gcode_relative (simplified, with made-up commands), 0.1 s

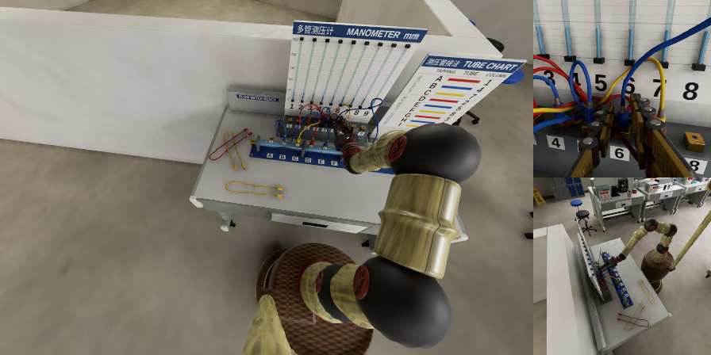R 741 -86 133, 98 12 -14, 13 -99 7, 22. Base. Camera 42 197 755, 49 5 -87, 10 -100 0

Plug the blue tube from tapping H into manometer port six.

G91 G1 X-6.8 Y-0.6 Z3.2
